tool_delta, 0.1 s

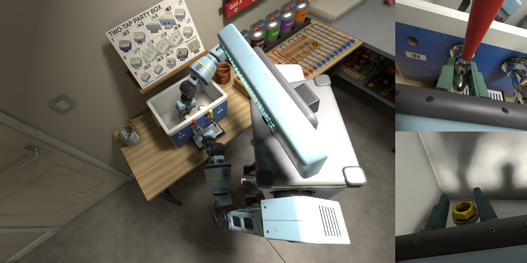R -235 934 614, -31 93 -19, 79 36 50, 42. L -154 916 500, -51 37 78, 83 -1 55, 23. Base. Camera 1079, -14 87 46, 99 16 0

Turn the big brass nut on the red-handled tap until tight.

R500498500517500500460 L500500500500500500478 B500500500
